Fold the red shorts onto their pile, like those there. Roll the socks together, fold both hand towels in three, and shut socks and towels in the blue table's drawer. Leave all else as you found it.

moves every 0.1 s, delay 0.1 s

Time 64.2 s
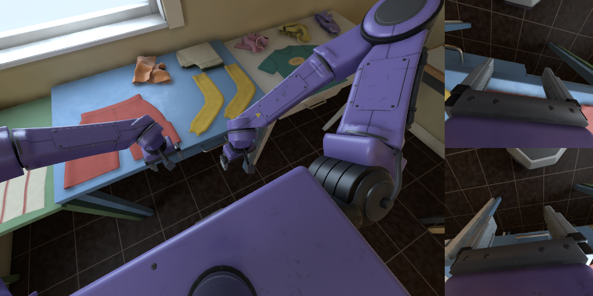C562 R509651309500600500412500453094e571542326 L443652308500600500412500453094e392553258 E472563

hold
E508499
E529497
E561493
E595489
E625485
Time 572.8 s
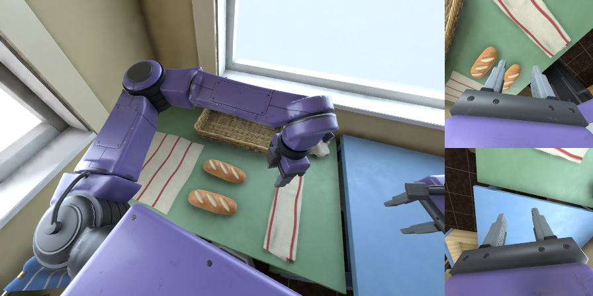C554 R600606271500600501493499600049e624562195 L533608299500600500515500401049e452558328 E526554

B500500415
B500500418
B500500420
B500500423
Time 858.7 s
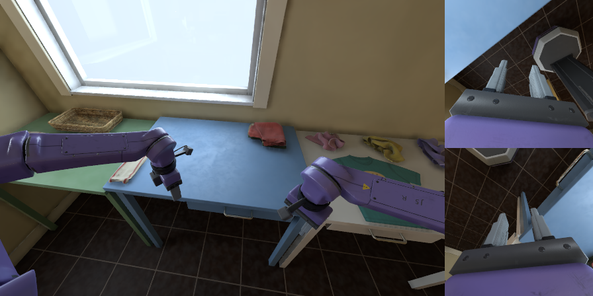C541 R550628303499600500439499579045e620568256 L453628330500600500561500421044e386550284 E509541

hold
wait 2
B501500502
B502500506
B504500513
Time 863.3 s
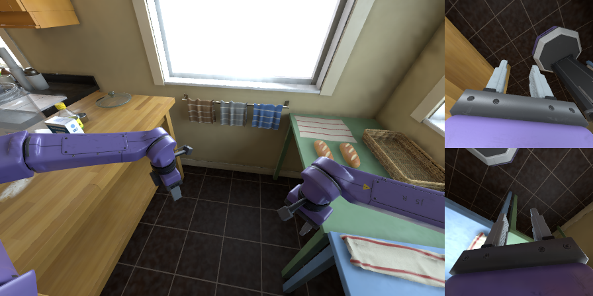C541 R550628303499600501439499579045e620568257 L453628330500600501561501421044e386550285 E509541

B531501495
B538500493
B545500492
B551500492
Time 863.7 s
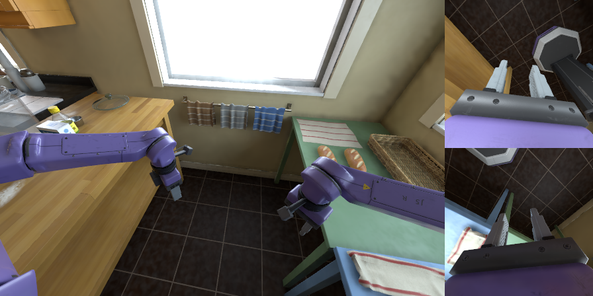C541 R550628303499600500439499579045e621568257 L453628330500600501561501421044e386550285 E509541

L500501501 B556500492
B561499492
B565499492
B569499493
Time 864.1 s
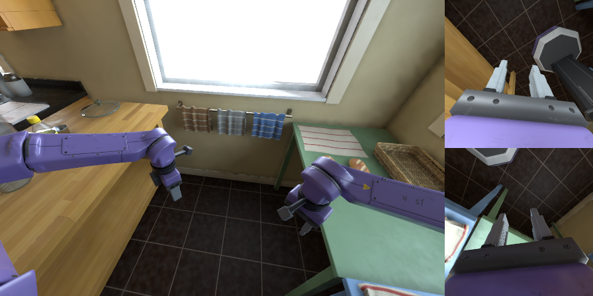C541 R550628303500600500439499579045e620568254 L453628330500600501561501421044e386550281 E509541

B572499494
B575498494
B577498495
B578498497
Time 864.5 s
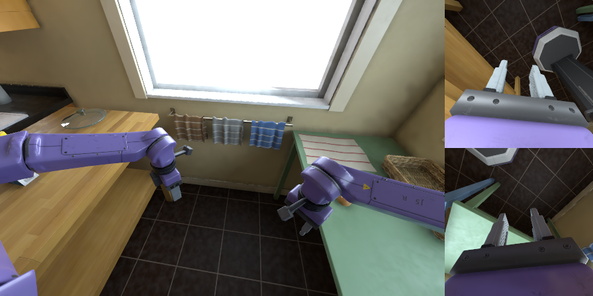C541 R550628303499600500439500579045e621568256 L453628330500600501561501421044e386550284 E509541

B578499499
B577499500
B576499500
B574499499
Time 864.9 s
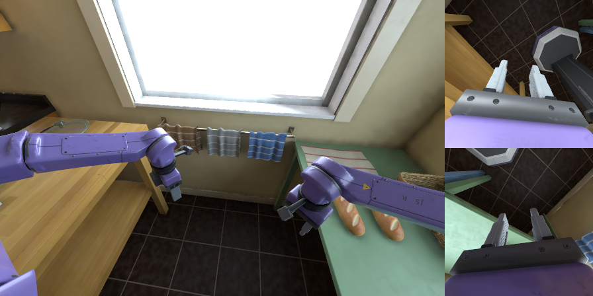C541 R550628303499600500439500579045e621568256 L453628330500600500561501421044e386550284 E509541

B571499499
B568499500
B564499500
B560499500
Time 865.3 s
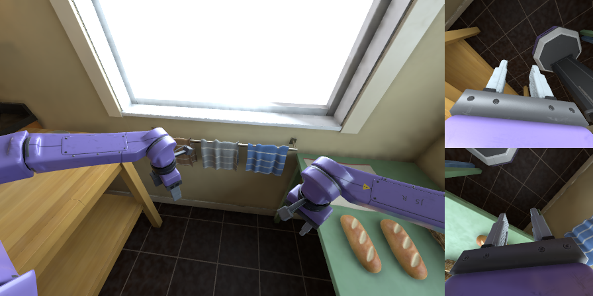C541 R550628303499600500439500579045e620568256 L453628330500600500561501421044e386550284 E509541

B554499501
B549500501
B542500501
R500499498 B536500500
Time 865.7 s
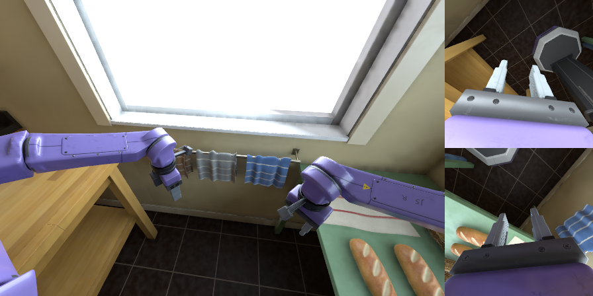C541 R550628303499600500439500579045e620568256 L453628329500600500561500421044e386550284 E509541

B529500499
B522500500
B514500500
hold
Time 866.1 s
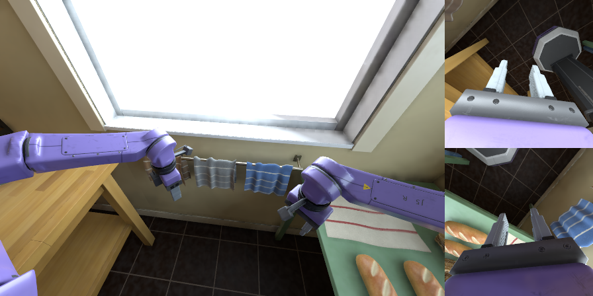C541 R550628302499600500439500579045e620568256 L453628329500600500561500421044e386550284 E509541

hold
hold
hold
hold
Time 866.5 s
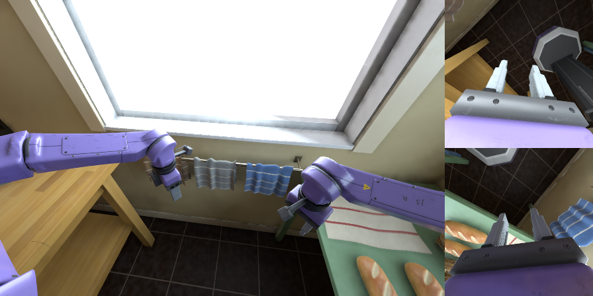C541 R550628303499600500439499579045e621568257 L453628330500600501561501421044e386550285 E509541

hold
hold
hold
hold
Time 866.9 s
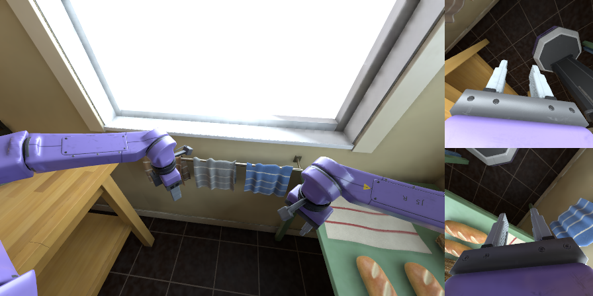C541 R550628303499600500439500579045e621568256 L453628330500600500561501421044e386550284 E509541

B501500498
B502500493
B503500486
B505500479
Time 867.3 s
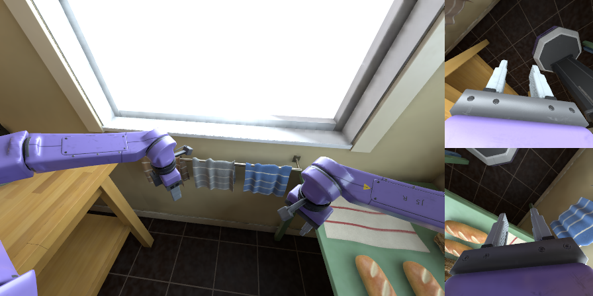C541 R550628303500600500439500579045e621568256 L453628330500600500561501421044e386550284 E509541

L501500500 B507500472
R501500500 B508500466
B509500460
L501500500 B511500454
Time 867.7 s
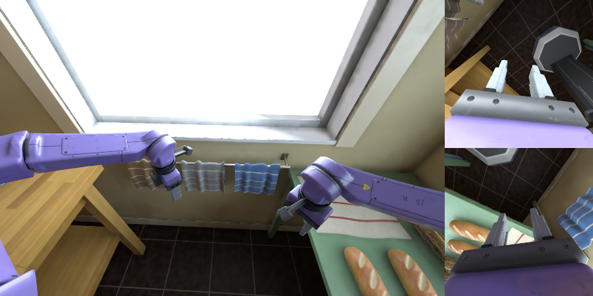C541 R551628303499600500439500579045e621568256 L453628330500600500561501421044e386550284 E509541

R501500499 B513499448
B514499442
L501500501 B515499438
B516499434
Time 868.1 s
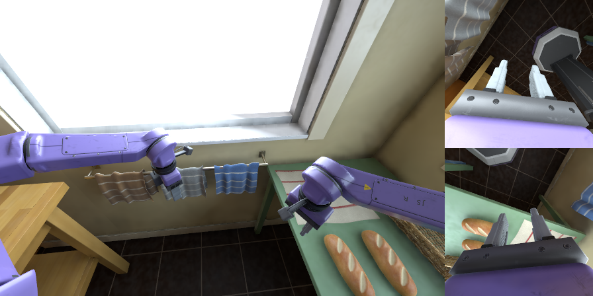C541 R551628302499600500439500579045e620568258 L453628330500600500561501421044e385550281 E509541

B517499429
B518499425
L501500500 B519498421
R501500500 B520498418
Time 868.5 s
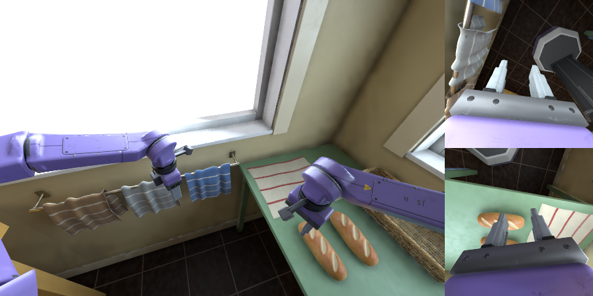C541 R551628302499600500439500579045e621568256 L454628330500600500561501421044e387550285 E509541

B520498415
B521498415
B521498412
B521498411
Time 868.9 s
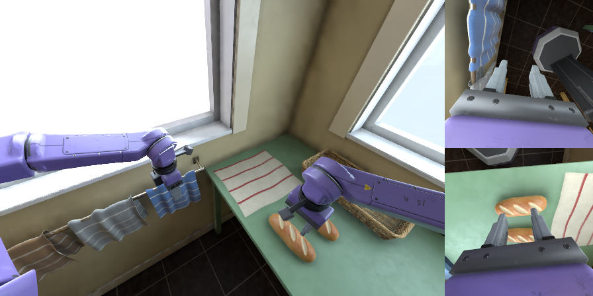C541 R551628302499600500439500579045e619568259 L454628330500600500561501421044e384550280 E509541

B521498409
B522498409
B522498409
B522498410
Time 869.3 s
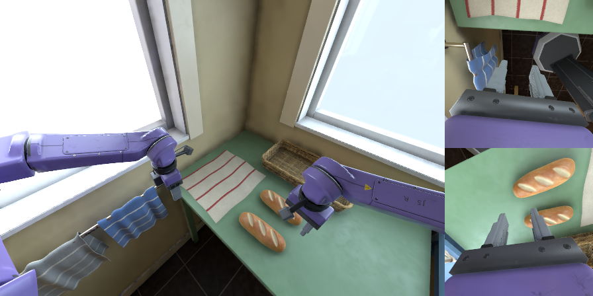C541 R551628302499600500439500579045e621568256 L454628330500600500561501421044e387550285 E509541

B521498411
B521498413
B520498416
B520498418
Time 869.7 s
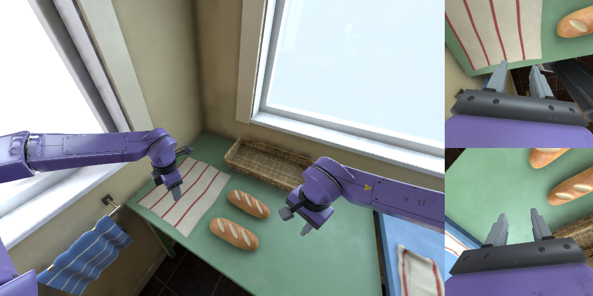C541 R551628302499600500439500579045e621568256 L454628330500600500561501421044e387550285 E509541

B519498421
B518498424
B517498429
B516498433
